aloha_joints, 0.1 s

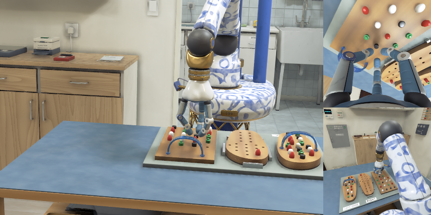R joints -6 42 -17 90 15 50 -124, 575 -56 872, 0 0 -100, -28 96 0, 21, tips 0 -18 146, 16 9 147, -16 9 147. Torso joints 516. Base. Camera 1938 19 1269, -96 -13 -24, -14 99 3
[-0.097, 0.734, -0.298, 1.568, 0.265, 0.876, -2.156, 0.15, 0.000, -0.018, 0.146, 0.016, 0.009, 0.147, -0.016, 0.009, 0.147, 0.516, 0.000, 0.000, 0.000]

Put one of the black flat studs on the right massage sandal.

[-0.100, 0.748, -0.312, 1.570, 0.277, 0.868, -2.166, 0.14, 0.000, -0.018, 0.146, 0.015, 0.009, 0.147, -0.015, 0.009, 0.147, 0.516, 0.000, 0.000, 0.000]
